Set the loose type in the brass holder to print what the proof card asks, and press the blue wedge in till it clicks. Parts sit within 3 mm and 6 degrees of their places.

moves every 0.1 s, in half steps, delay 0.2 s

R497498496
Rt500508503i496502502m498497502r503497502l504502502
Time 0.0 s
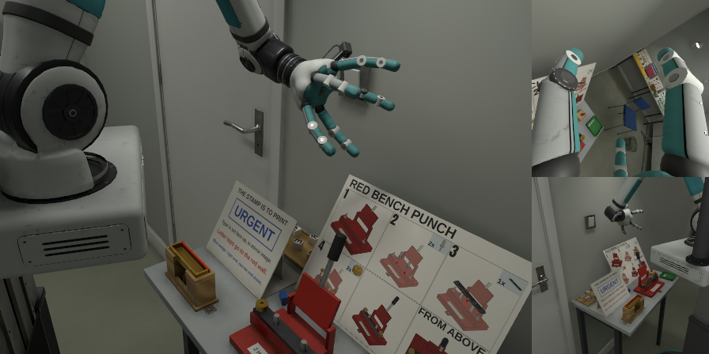C526 R544556426571529435434496425158t500410647i585472647m553573647r447573647l415472647e458462413

Rt500537510i482508507m488484507r512485507l518508507
R499498497t500569507i461516510m475466510r526467510l538517510
Rt500591489i450520507m468456507r533458508l549522507
Rt500579476i455518502m470460502r531461502l545519502
Rt500546478i471511499m481475499r520475499l529512499
Rt500518488i494502500m496495500r507492499l506503500
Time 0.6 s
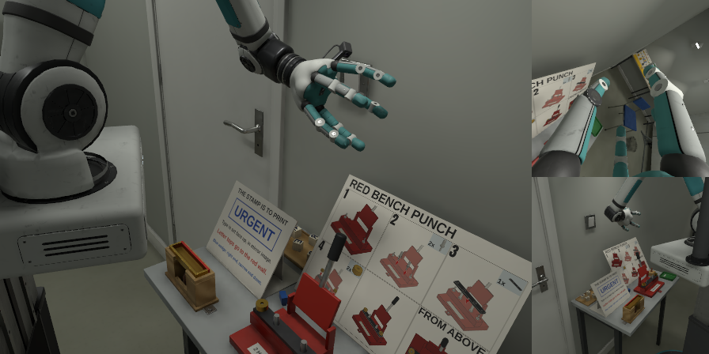C526 R544556426571529435434496425076t500475655i554485656m533545656r468547656l445486656e458462413

Rt500506496i497501499m499498499r501498499l503501499
Rt500496503i494500492m497496492r502496492l507500492
Rt500490507i488501474m496494475r503492475l509498473
Rt500483510i496497459m500499458r499497459l504496459
Rt500482510i504496464m504504462r496503463l496495464
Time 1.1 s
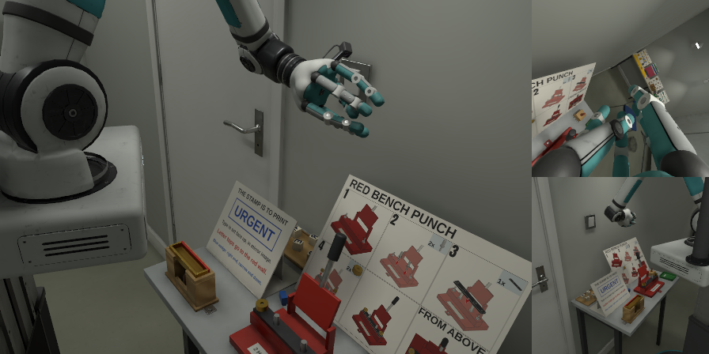C526 R544556426571529435434496425033t500521634i527496654m515522654r487523654l473497654e458462413

Rt500485509i509495477m503506475r497506474l492495478
Rt500492504m501503491r497505492
Ri504499496m501502497r498503497l497498496
Rt500498501m499500500r500500499
Rt500487504i501500499m496495502r504495502
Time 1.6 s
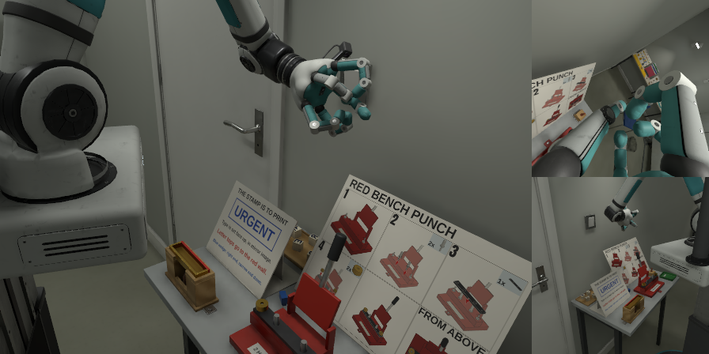C526 R544556426571529435434496425019t500501646i524492610m515521610r485521610l476492610e458462413

Rr503495502
Rt500487504m497495502r504495502
Rt500487503m497495502r504495502
Rt500487502m497495501r504495501
Rt500487502m496495501r504495501
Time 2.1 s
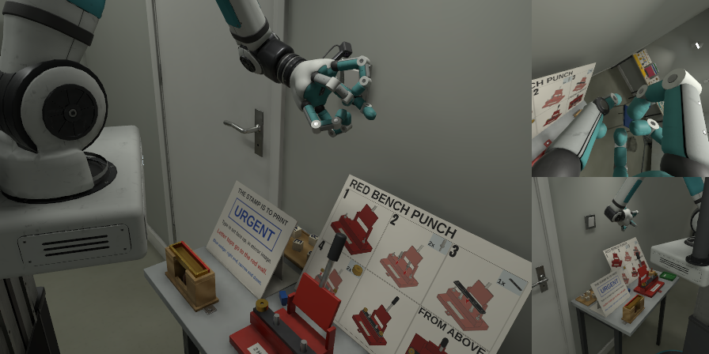C526 R544556426571529435434496425020t500488650i525492608m512517611r488517612l475491608e458462413

Rt500487501m496495501r504495501
Rt500487501m496495501r504495501
Rt500487500m496495501r504495501
Rt500487499m496495500r504495501
Rt500489499m495495500r504495500
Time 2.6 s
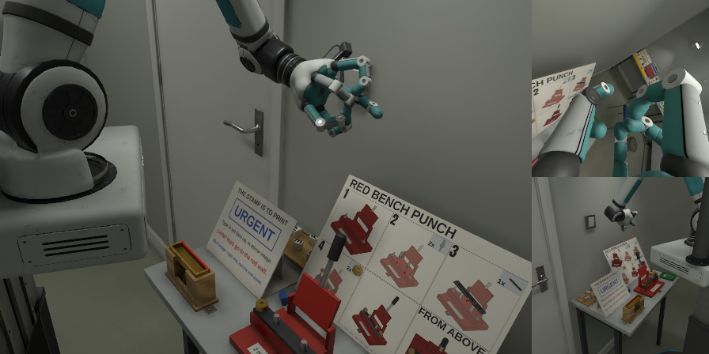C526 R544556426571529435434496425022t500468653i525492608m507510614r493510615l475491608e458462413

Rt500495498m495496500r505495500
Rt500501498m494496500r505496500
Rt500505498m495498501r505497501
R497498496t500506498m495499502r505498501
R497496494t500506497m496500503r505499502
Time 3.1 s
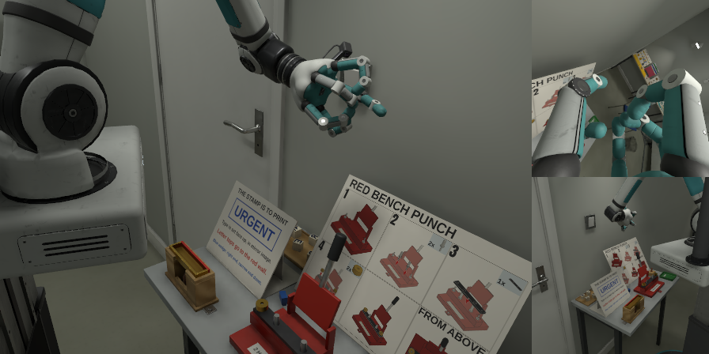C526 R544556426571529435434496425024t500455651i525492608m506503618r493505619l475491608e458462413

Rt500505497m496501503r504499502
Rt500505497m497501503r504500503
Rt500506497m497502504r503500503
Rm497502504r503501503
Rm498502504r502501503 B499501500
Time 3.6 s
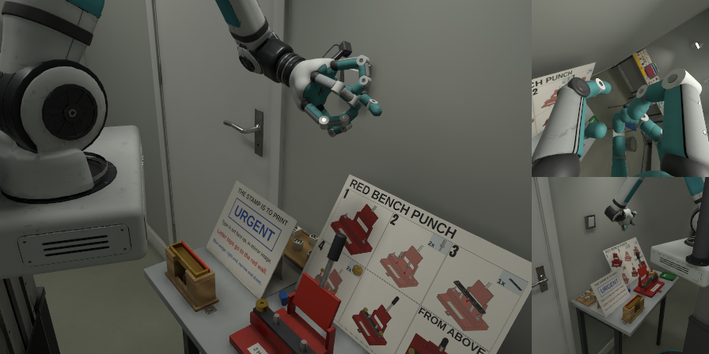C526 R544556425571529435434496425018t500463648i525492608m506503624r494504625l475491608e458461412

Rm498502504r502501503 B492503500
Rm499502504r501501503 B479508500
Rm499502504r501501503 B466514500
Rm500503504r501502503 B457518501
Rt500499500m500503504r500502503 B453520501
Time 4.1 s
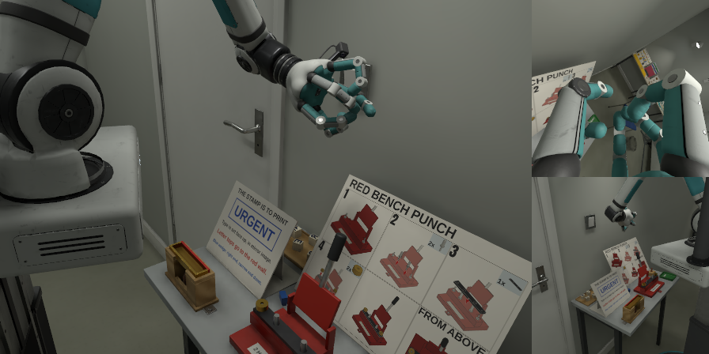C526 R541556426570529435433495425017t500468645i525492608m506506632r493507633l475491608e453461413

Rm501503504r500502504 B452520500
Rm501503504 B456519500
Rm501503504r499502503 B465515501
Rm501503504r499502504 B477510501
Rm502503504r498503504 B490504500
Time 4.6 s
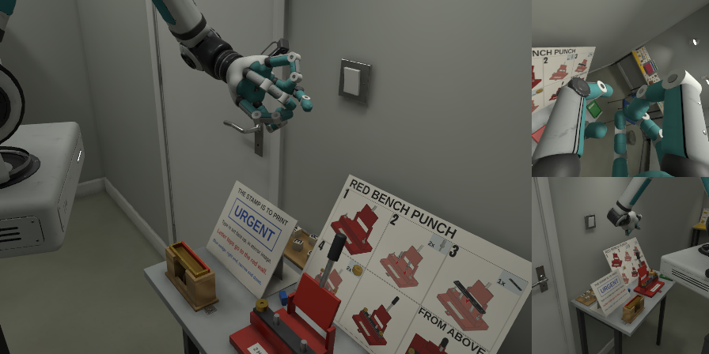C526 R512556430571529435434496425022t500468645i525492608m508510638r492510639l475491608e427461416

Rm502503504r498503504
Rm502503504r498503504
Rt500498501m502503503r498503503
hold
Rt500498501
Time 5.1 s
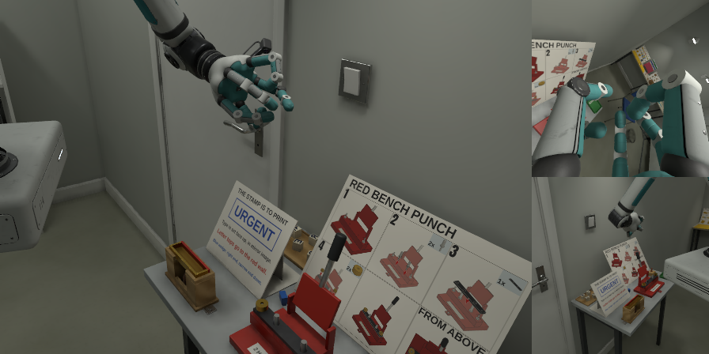C526 R507556430571529436434496425029t500468645i525492608m510515645r490514645l475491608e420461417

hold
hold
hold
R499504497
R496512498e499514502
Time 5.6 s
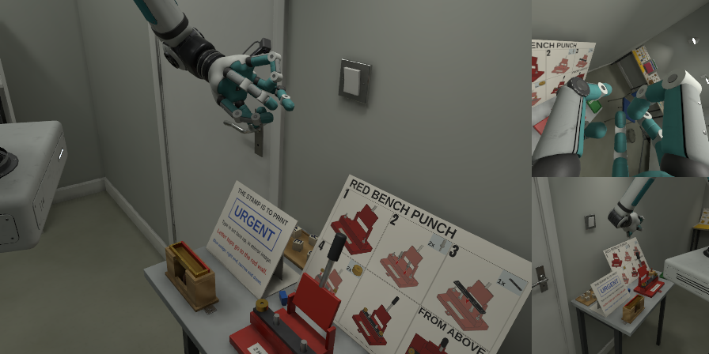C526 R506556431571529436434496425033t500465646i525492608m512516646r489516646l475491608e420461417

R496524498e498528499
R497532496e498538499
R500540496e501542503
R499550497e505546507
R499550497e503546506
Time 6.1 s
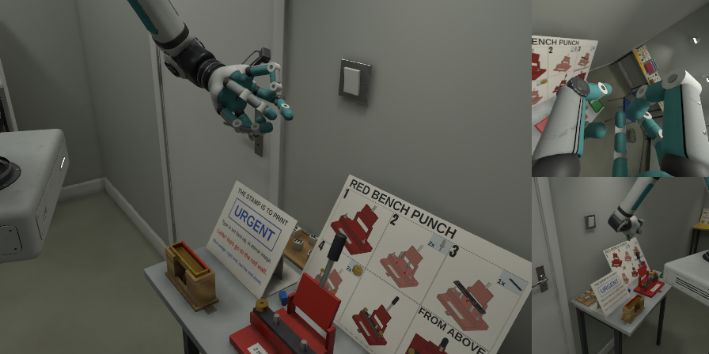C526 R506561431571529436434496425033t500465646i525492608m512516646r489516646l475491608e420467418

R499542497e501542503
R497538496e500540500
R497538496e500540500
R499536497e498540499
R499538497e500540500
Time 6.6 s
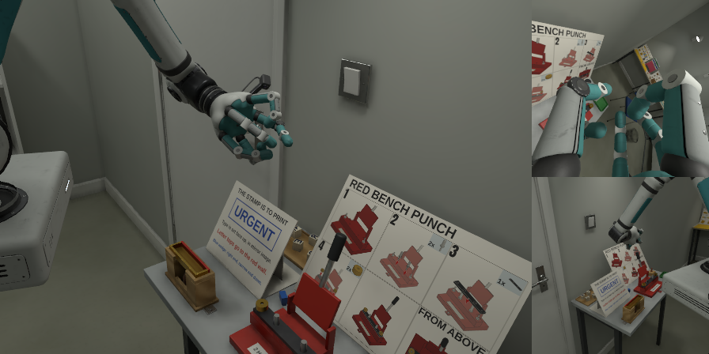C526 R506574431571529436434496425033t500465646i525492608m512516646r489516646l475491608e421479418

R497536496e500540500
R497538496e500540500
R499538497e500542500
R499540497e500542500
R499538497e500542500
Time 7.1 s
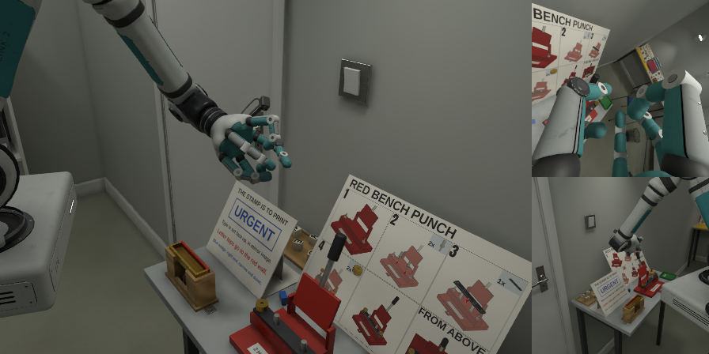C526 R506584431571529436434496425033t500465646i525492608m512516646r489516646l475491608e421490418

R496538498e500542500
R496538498e500542500
R499538497e500542500
R499540497e502542501
R499538497e500540500
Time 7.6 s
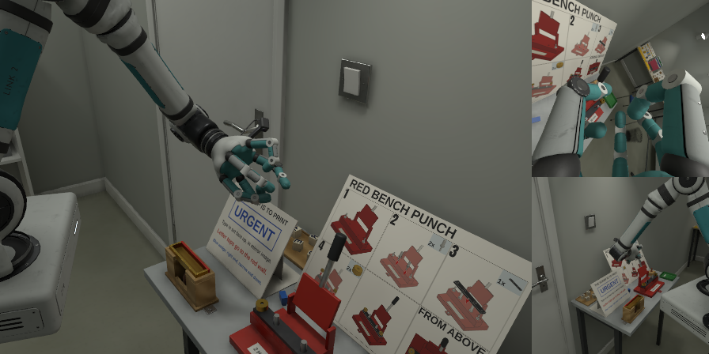C526 R506595431571529436434496425033t500465646i525492608m512516646r489516646l475491608e421501418

R499530497e496538495
R499518497e494528494
hold
hold
hold
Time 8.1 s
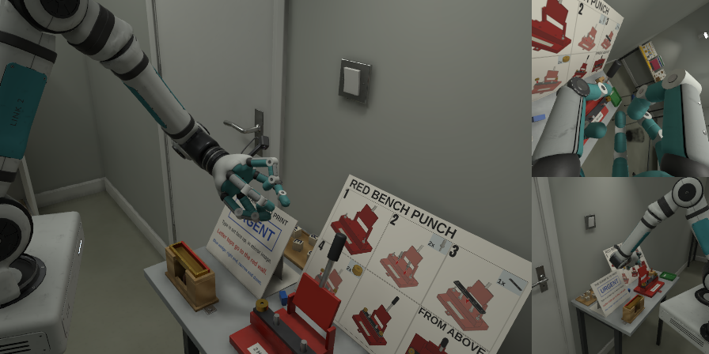C526 R506606431571529436434496425033t500465646i525492608m512516646r489516646l475491608e420511417

hold
hold
R481506506514500503500
R463514514532502508500
R443520521549506511500
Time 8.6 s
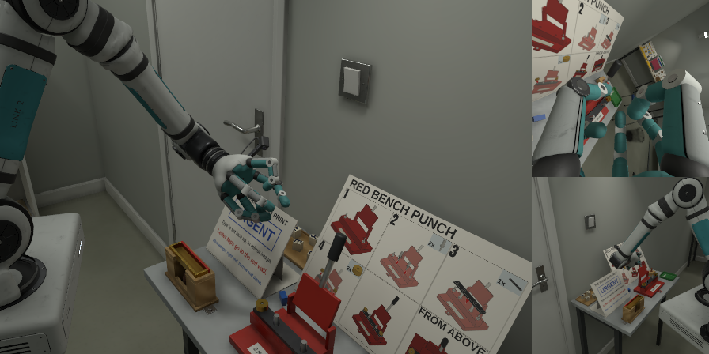C526 R506606431571529436434496425033t500465646i525492608m512516646r489516646l475491608e420511417

R429526530562510516500
R417532535573514521500
R411536538579518527500
R406538540580522530500
R406540540578524533500
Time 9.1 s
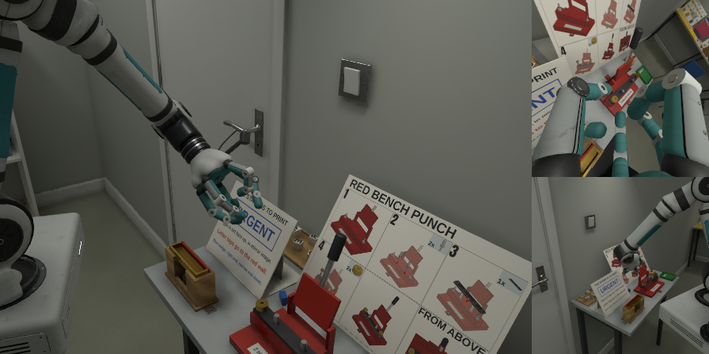C526 R490613438561564454428522434034t500465646i525492608m512516646r489516646l474491608e409505405

R411538538573526537500
R419536536566526538500
R434530530555522532500
R451522523540516526500
R474510511523510517500
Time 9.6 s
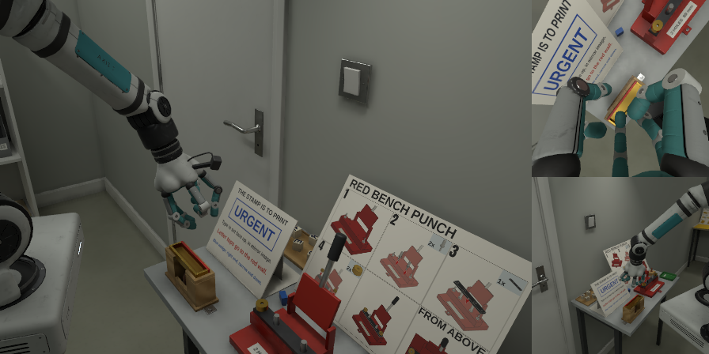C526 R464625451531595500408530473034t500465646i526492608m512516646r489516646l474491608e397502388

hold
R499500497502500501500
hold
hold
hold
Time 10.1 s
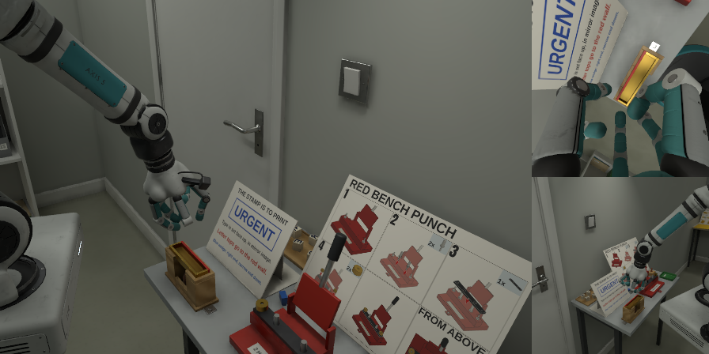C526 R458628455520597516404523486034t500465646i525492608m512516646r489516646l474491608e395502385

hold
R501500498
R503500499
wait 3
R506480501
R519460508499502502500
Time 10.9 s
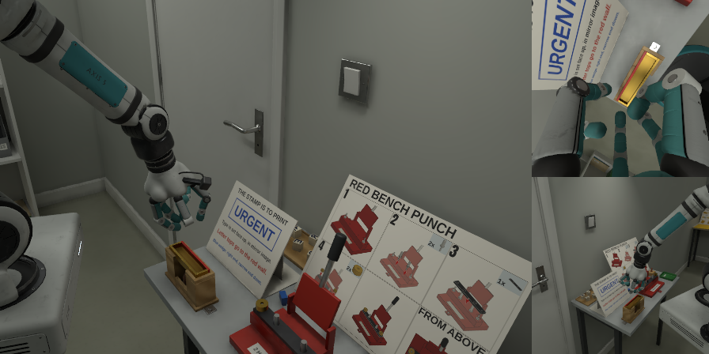C526 R458628455520597516404523486034t500465646i525492608m512516646r489516646l474491608e395502385

R547462523500510504500
R577474539500520509500
R596488550497532514500
R601496553496540516500
R601500553496542516500
